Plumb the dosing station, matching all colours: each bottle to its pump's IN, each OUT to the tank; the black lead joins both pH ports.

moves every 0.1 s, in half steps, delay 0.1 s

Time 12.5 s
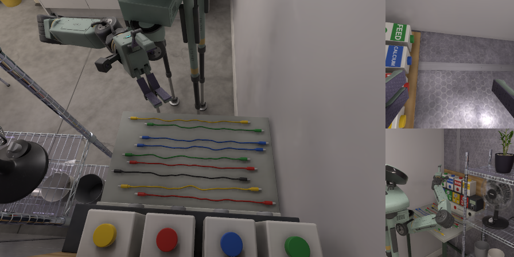C563 R486578317560479423495403522120e378620406

B519539529
B519540529
B519540529
R502500501 B518537528
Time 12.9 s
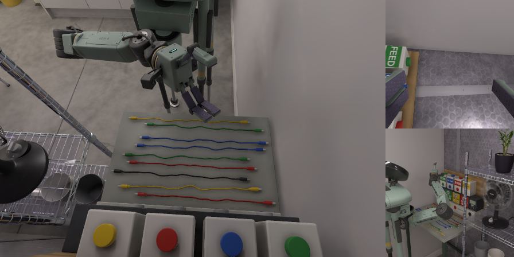C563 R515578308567479428493403522120e400620387

B516533525
B514529522
B511523517
B507516512
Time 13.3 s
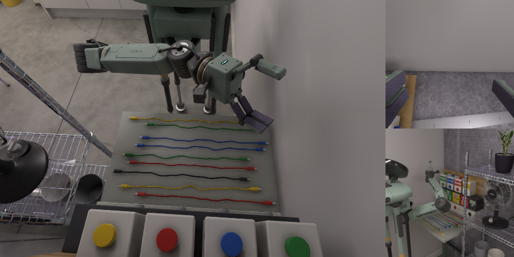C563 R538578303571479433492403521120e415620376

B504508506
hold
hold
hold
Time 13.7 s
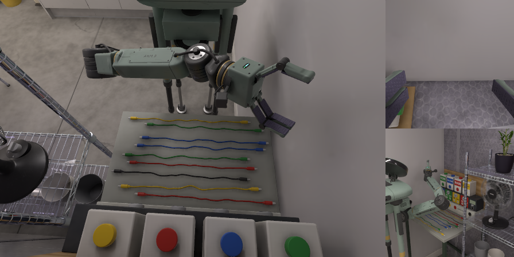C563 R546578302573479434492403521120e421620372

hold
hold
hold
E497500
E479501
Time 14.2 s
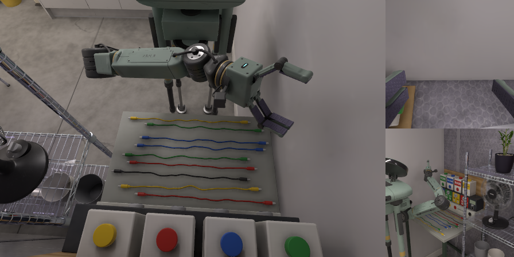C563 R546578302573479434491403521120e421620372

E449502
E416504
E392505
E385506
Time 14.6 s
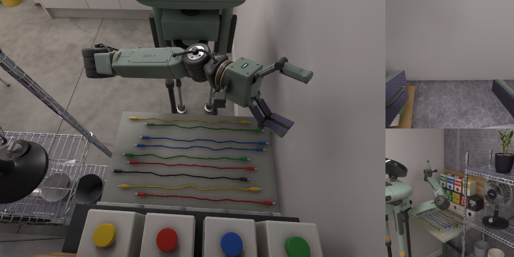C563 R546578302573479434491403521120e421620372

E398505
E428503
hold
hold
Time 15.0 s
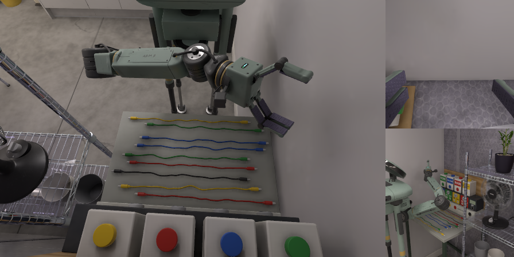C563 R546578302573479434491403521120e421620372

hold
hold
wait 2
R500502500502500500460
R494506499509502495460
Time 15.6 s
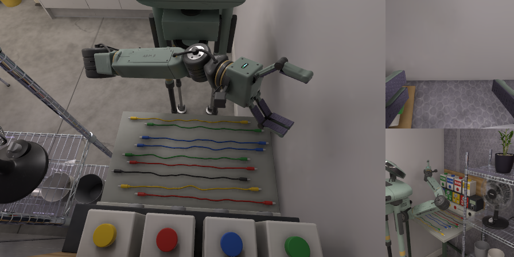C563 R546578302573479434491403521120e421620372

R489512495517504490460
R485518494523504487500
R485520494527504485500
R483522494528506485500
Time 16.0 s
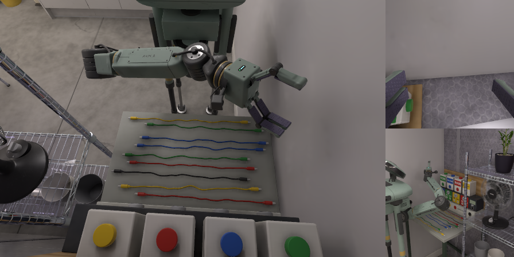C563 R543581301570483430484402508120e420622372

R481524494530508483500
R479528492534510482460
R477534492536510480460
R473538495538512478460e495504507
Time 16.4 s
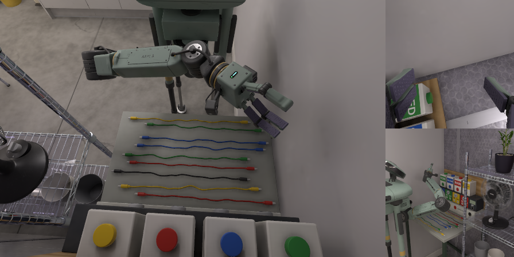C563 R540586299565490424473404489097e420623372

R472540497540514476460e495504509
R470544497542516475460e495504507
R470548499543518473460e495504507
R468550502543520473461e495502507
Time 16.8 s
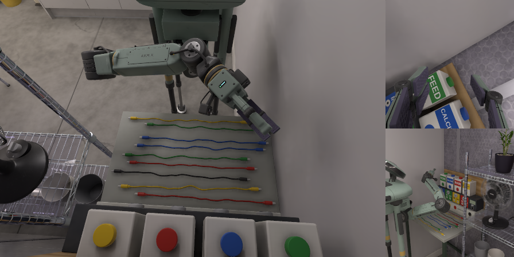C563 R533596299555505417452420464056e418625374

R466552504541522473500e495502509
R462554506541524473500e493500511
R461556508541526471500e494498515
R459558513541528471500
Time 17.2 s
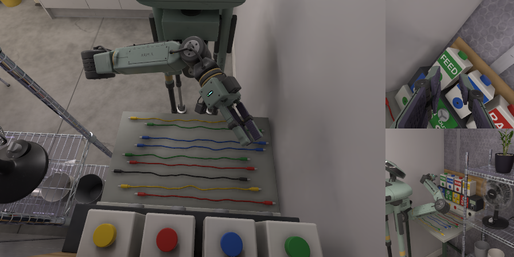C563 R525607300543521412431445453021e417625376

R461558514539530474500
R458558517537532474500
R456558521537534474500e494492521
R456558525537534474500e494490523
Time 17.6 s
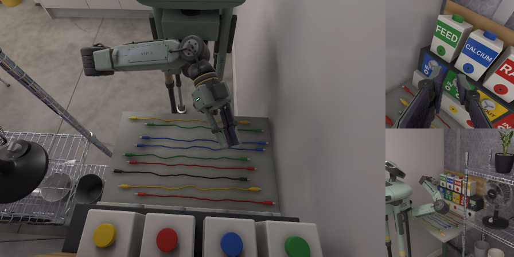C563 R518618303531536412414471458022e416625379

R457556527535536474500e496488523
R455556529534540476500
R453556533534542478500
R454550535532542478500
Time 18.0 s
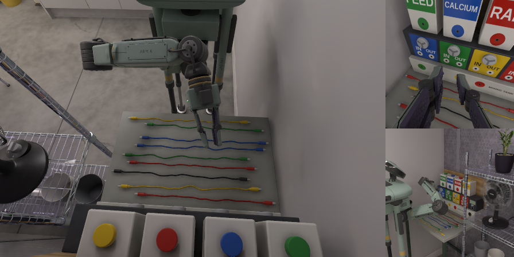C563 R508630308517553417402498479022e415624384

R452550540530544479500
R452548542528544481500e498484532
R452546543528546481500e500480534
R452542543526548483500e502480532
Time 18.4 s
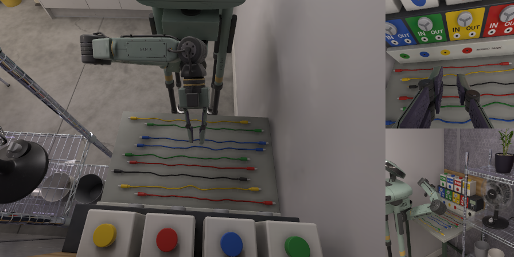C563 R498641317502569428402515511022e414621389

R453540545526548483500e501484530
R455536547525550485500e501482530
R455530549525550487500e504478534
R455526547523552487500e500494516
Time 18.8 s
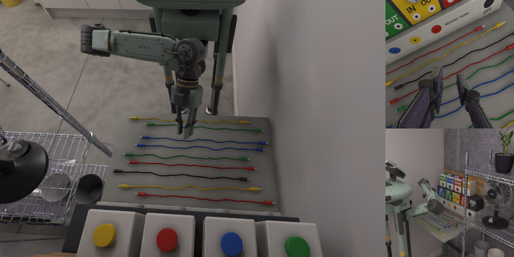C563 R488650326489582443415521548022e414618396

R457522545521552488500e496508502
R458518543521552490500
R458514539521552490500e499498512
R459508531521550490500e501496512
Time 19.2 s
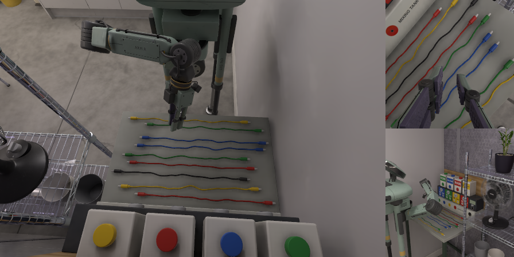C563 R477655337478591466446517582022e413618401

R458504519521550488500e498504504
R453500497521552486500e498504500
R449500473520550484500
R443508442516540482500e503498490
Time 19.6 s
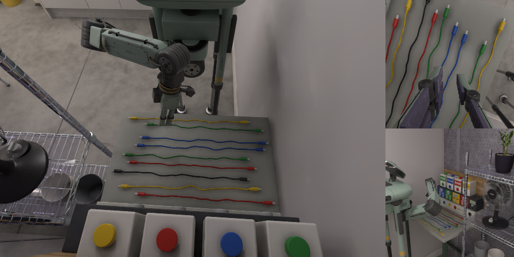C563 R469656340478597486477508597022e413618402

R442514416510528481500e502502478
R439522404506520483500e500512464
R443530406501512488500
R443536408497506492500
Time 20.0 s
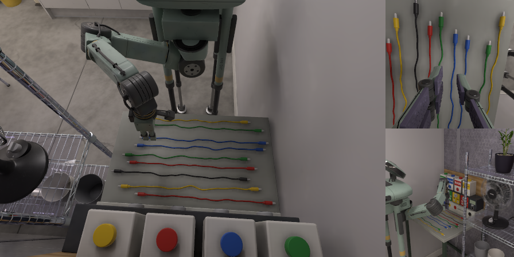C563 R457658325490600501501499600022e413619397

R446540413497500494500
R447542421
R450544431496498500500e502524466
R453542439
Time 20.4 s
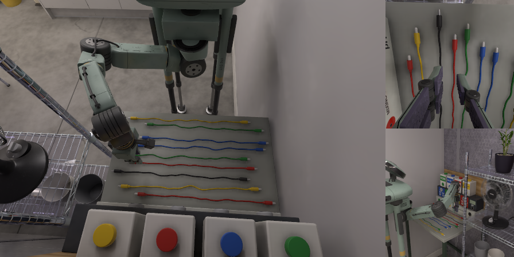C563 R443668305496600502505499600022e413628385

R456540445496498502500
R458542450496498504500
R461540458498496504500
R464536464499496506500
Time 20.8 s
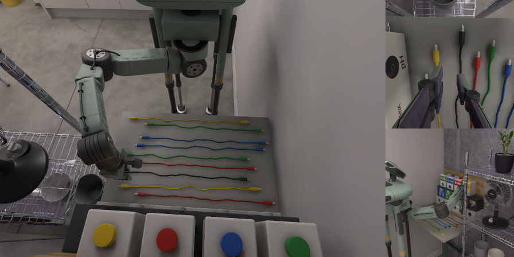C563 R434677294495600501505500600022e413633379

R468532469
R482518482498498504500
hold
R500500498
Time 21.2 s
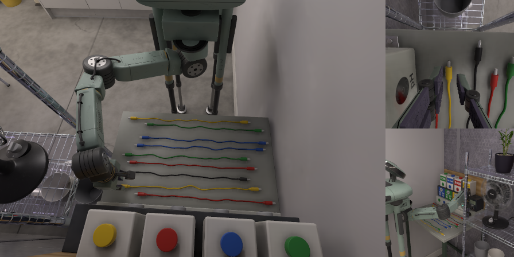C563 R428682289492600501503499600022e414635376

hold
R504504500
R516518500e498502502
R526536499e498510498
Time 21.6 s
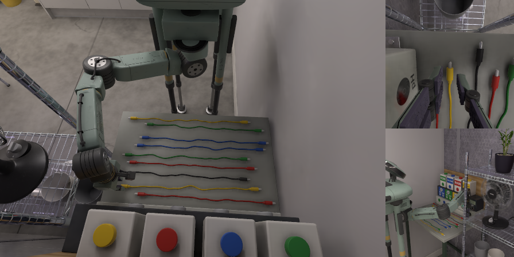C563 R429682289492600500503500600022e414635376

R522546498e498518496
R516546498500498498500e496522498
R508534499
R502524502
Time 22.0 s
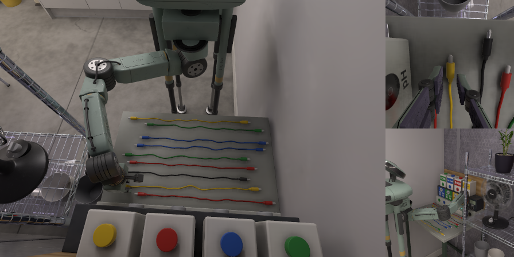C563 R433692289492600500502500600022e413639375

R500514500
hold
R500502500500500500478
hold
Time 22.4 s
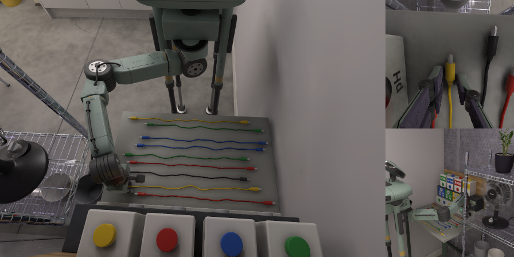C563 R433694289493600500502500600022e413640375

hold
R498502500
hold
hold
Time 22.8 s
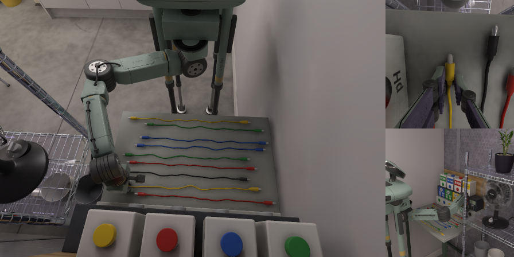C563 R433694289493600500502500600013e413640375

hold
hold
hold
hold
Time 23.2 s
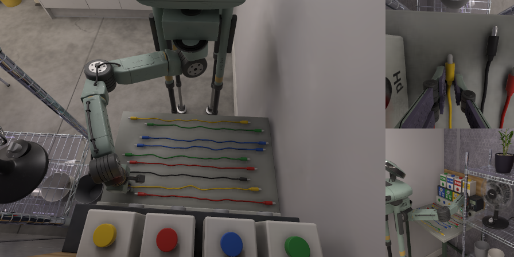C563 R433694289493600500502500600012e413640375

hold
hold
R500474502
R500448504500496500500
R500440504500490500500
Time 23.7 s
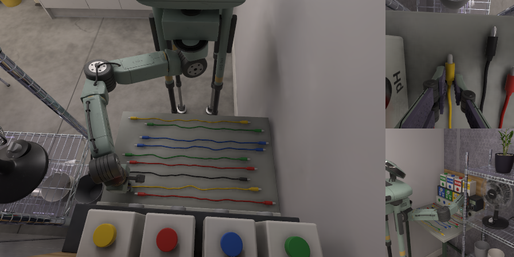C563 R433692289493600500502500600012e413640375

R500448502500486500500e506472501
R504442502500480500500e508468501
R512428503500472500500e510466499
R528408503500464500500e515460494
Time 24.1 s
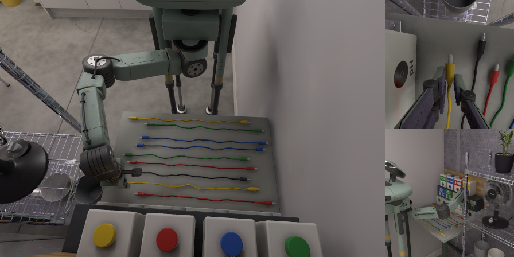C563 R434680290493600499492500600012e414634376

R545396503500458500500e523454487
R561394501500454500500e528454481
R570402500502454500500e531458474
R581422501502456500500e531464470
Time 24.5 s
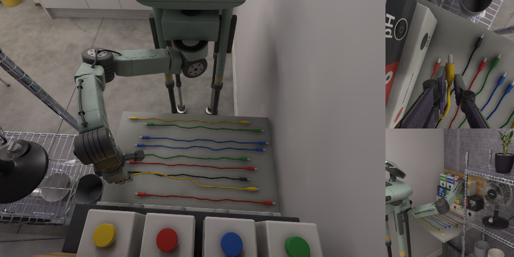C563 R444656290493600496459501591012e420622372

R587440500500460500500e531472470
R569468502500472500500
R552488500500480500500
R558502500500478498500
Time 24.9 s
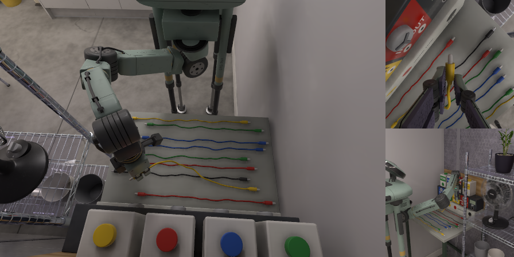C563 R459646290494600495438500579012e425618368

R573508502500472498500
R579512501500472500500e519500472
R577514502502472500500e521498472
R563516501502476500500
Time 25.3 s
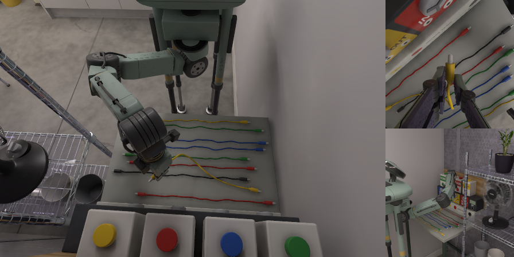C563 R473647291495600494425500566012e428619363

R548520501500480498500
R559538502500474498500
R577560502500464500500
R580582499500458500500e514538462
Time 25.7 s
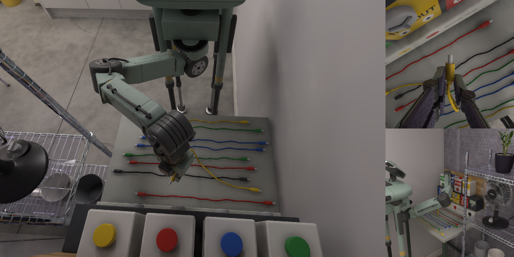C563 R486652291497600494414500551012e431621357

R572594500500456498500e512544464
R566596495500456498500e512552464
R555584486500460498500e518548464
R536560478500470500500
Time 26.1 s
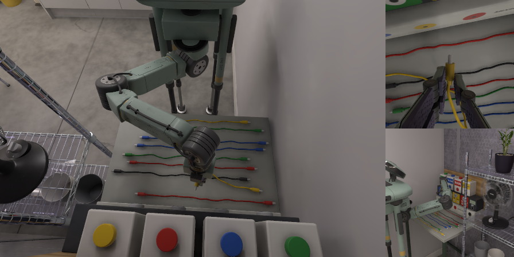C563 R502671291499600493402500521012e434631349

R515532472500482500500
R502518464500490498500
R498512462
R497508476498500500500
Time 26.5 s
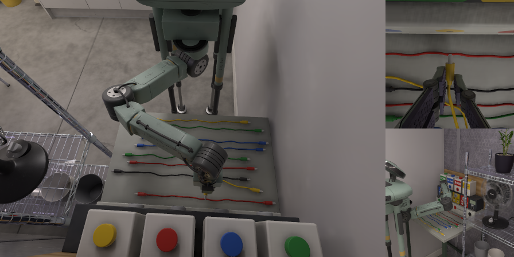C563 R507680283500600494400501504012e438637343

hold
hold
R500498500
hold
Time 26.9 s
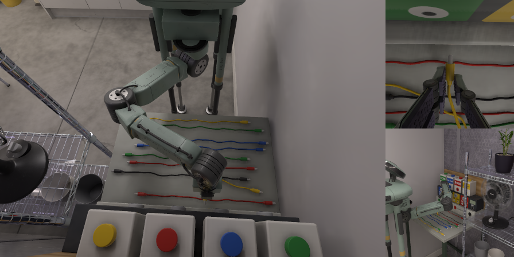C563 R507681281500600493400500504012e439637343

hold
R501500490500498500500
R502500480
R500500478
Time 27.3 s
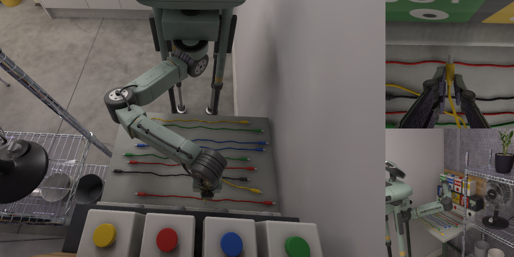C563 R507681280500600493400500504012e440638341

R498500482
R500500486498500500500
R500500486
R498502478494500501500
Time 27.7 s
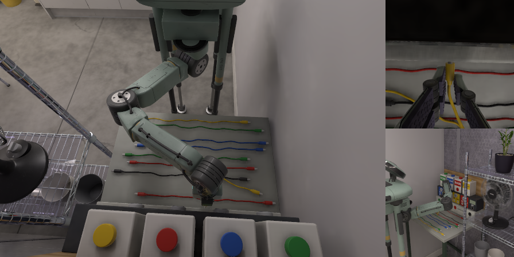C563 R507681277500600493400500504012e441638340

R497504472492500501500e502494500
R495504470
R494504466
R495504472
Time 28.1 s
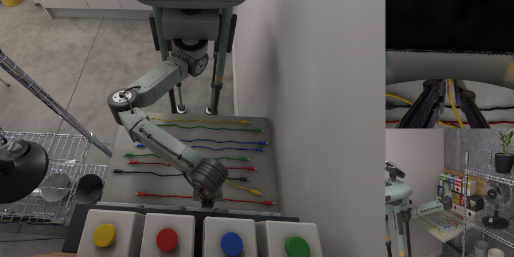C563 R507681274499600492400500503012e442637340

R495504474
R499500488494502501500
R500498502498500500500
R500498504500500500500
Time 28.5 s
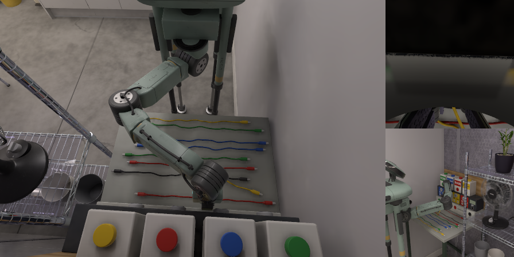C563 R507681274499600493400500503012e443637339

R500498504
hold
hold
R500500500
hold
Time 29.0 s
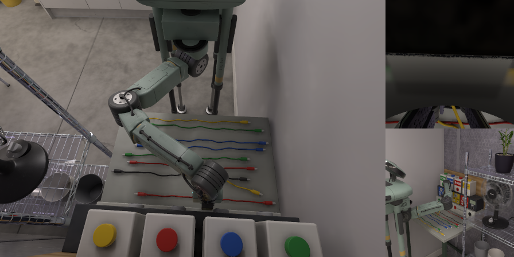C563 R507681274500600493400500503012e442637339

hold
hold
R500500502500500500510
hold
hold
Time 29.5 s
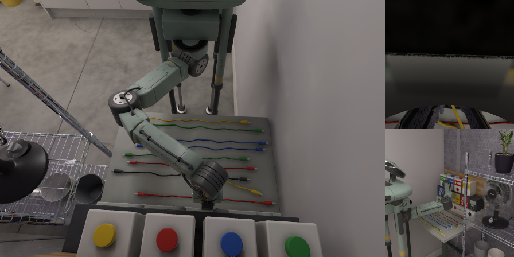C563 R507681274500600493400500503014e443637339

hold
R501494506500502500500
R500480522500506500500
R500470536500512500500
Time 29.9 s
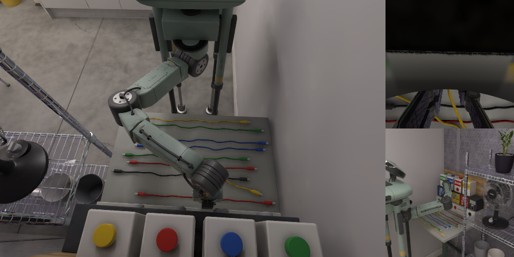C563 R507680275499600493400500504022e442637340

R500474540498520500500
R494482539498528500500
R477484543500538500500e471480531
R462484542500542500500e466478538
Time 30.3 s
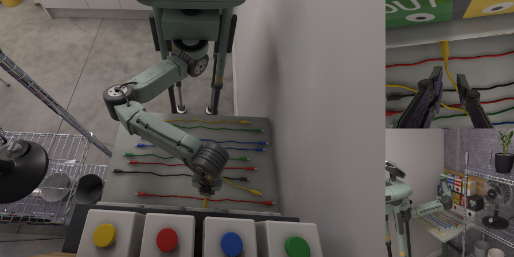C563 R506675284498600492402500521022e439634343

R461492526500536500500
R457498511500532500500
R444502500500538500500
R434502499500542500500
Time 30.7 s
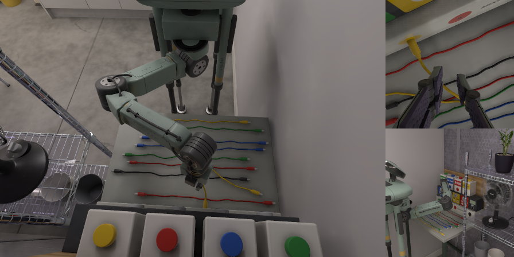C563 R497673289496600492412500547022e432631350

R436502501500540502500e473492533
R442502502500538502500e479488530
R446502502498536502500
R444502500498536502500
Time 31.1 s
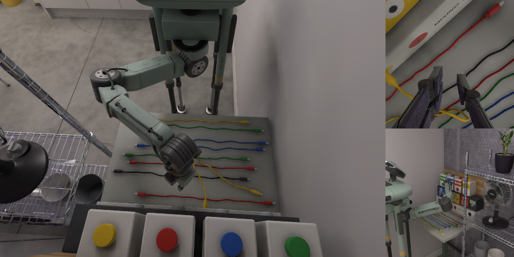C563 R483674289493600493430500571022e427630357

R436504499500542502500
R434504501500544502500
R446504502498536502500e485492526
R454502501498530502500e488490521
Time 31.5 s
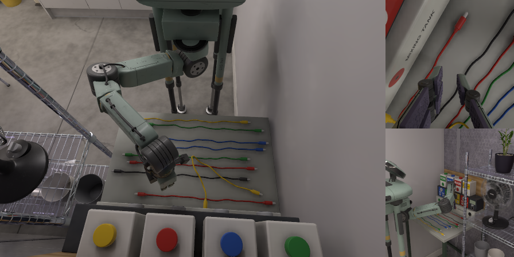C563 R470675289490599495454500589022e423630362

R442502500500538502500e488494521
R434504501500544500500e489494523
R438504501500542502500e489496523
R446504500500536502500
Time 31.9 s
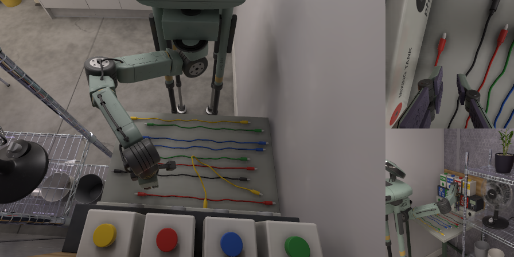C563 R458675289489599498481500598022e420629367

R449508494500534502500
R452516481500530502500
R464526462500518502500
R477530456
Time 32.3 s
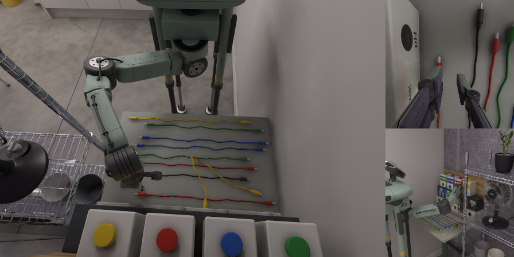C563 R447678287487599501504499600022e419629369

R491518473
hold
R502498500498500500500
hold
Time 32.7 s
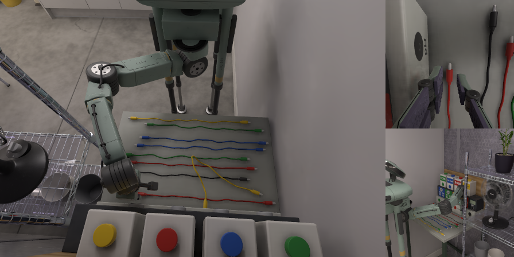C563 R445681282487599501505499600022e421632364

hold
R516520498e502502496
R530540499498502500500e501512492
R528550497e501518490
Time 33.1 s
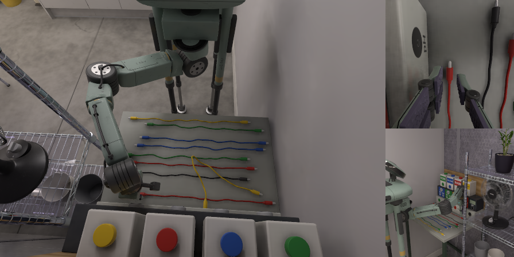C563 R447684282487599501505500600022e421632364

R518548498500502500500
R508536499
R504526502
R500514500
